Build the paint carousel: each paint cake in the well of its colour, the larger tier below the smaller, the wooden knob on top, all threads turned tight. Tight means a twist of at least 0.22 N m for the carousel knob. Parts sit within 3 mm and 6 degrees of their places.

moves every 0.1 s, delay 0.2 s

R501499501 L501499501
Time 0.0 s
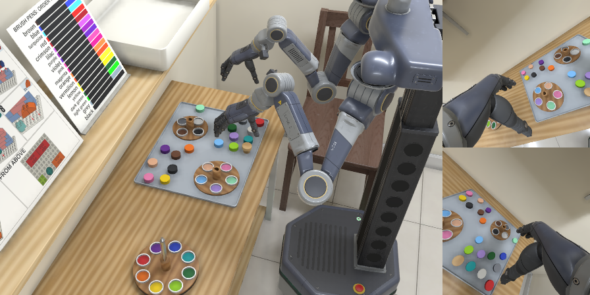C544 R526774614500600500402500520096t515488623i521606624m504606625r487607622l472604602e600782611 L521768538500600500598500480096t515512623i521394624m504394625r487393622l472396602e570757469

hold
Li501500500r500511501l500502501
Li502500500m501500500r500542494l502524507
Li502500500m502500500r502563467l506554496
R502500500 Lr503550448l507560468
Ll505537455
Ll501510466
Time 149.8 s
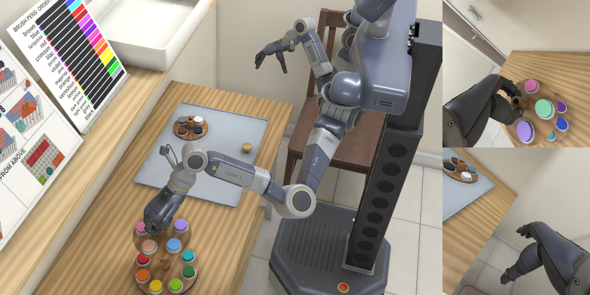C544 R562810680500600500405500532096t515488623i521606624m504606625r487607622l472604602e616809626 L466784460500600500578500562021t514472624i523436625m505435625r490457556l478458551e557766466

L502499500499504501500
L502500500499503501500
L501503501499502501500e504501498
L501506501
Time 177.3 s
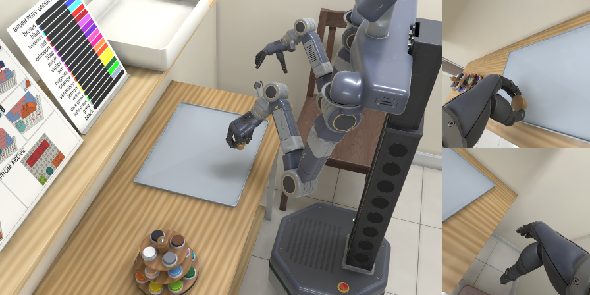C544 R563810681500600500405500532096t515488623i521606624m504606625r487607622l472604602e616809626 L525811570501600501595499530031t515477624i524432626m506432626r490459557l478459552e571807519

L480493458499481501500r499498499e507502511
L481493458500482500500e501500511
L481493458500482501500e496499510
L480493459500482501500e491498509
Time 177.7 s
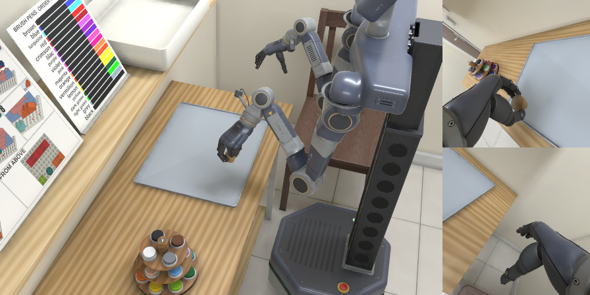C544 R562810680500600500405500532096t515488623i521606624m504606625r487607622l472604602e616809626 L516808552501600500583499556031t515478624i523432625m506432626r490457556l478458551e579809525

L480493459500482500500e486496508
L481493458499481500500e483495506
L482493458499481501500
L481493458499482501500
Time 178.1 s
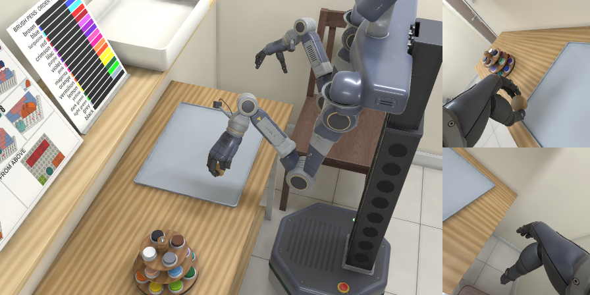C544 R562810680500600500405500532096t515488623i521606624m504606625r487607622l472604602e616809626 L506806533501600501564499577031t515478624i523432625m506432626r490457556l478458551e575808529

L481493459500482500500
L481493459500482500500
L481493459499482501500
L481493458499482501500
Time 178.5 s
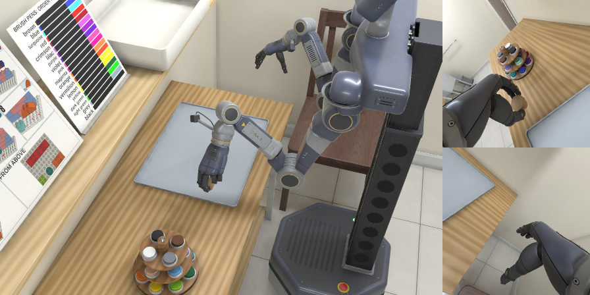C544 R562810680500600500405500532096t515488623i521606624m504606625r487607622l472604602e616809626 L497803515501600501540499592031t515478624i523432625m506432626r490457556l478458551e566805529

L482492458500482501500e472484499
L482491459500482500500e470480507
L481490460499482500500e468475511
L480488462499482501500e467472505
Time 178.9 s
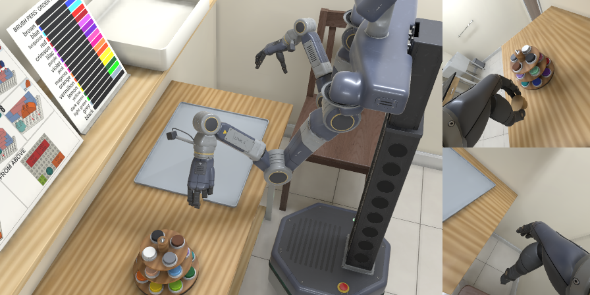C544 R562810680500600500405500532096t515488623i521606624m504606625r487607622l472604602e616809626 L488800497500600501513499599031t515478624i523432625m506432626r490457556l478458551e554798528

L480486463499482501500
L481483462499482500500
L481480463500482500500
L480478465500482501500
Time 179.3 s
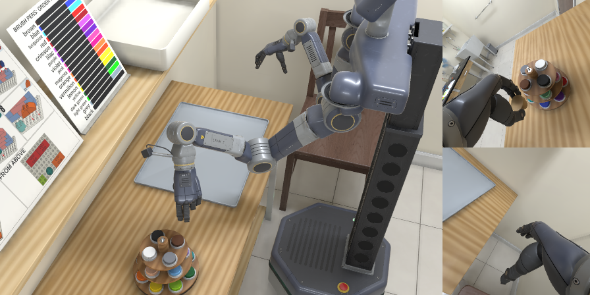C544 R562810680500600500405500532096t515488623i521606624m504606625r487607622l472604602e616809626 L477794478501600500482500598031t515477624i523432625m506432626r490457556l478458551e536782527

L480480467499483501500
L482486470499485500500
L488497479500489500500
L494506489500495501500
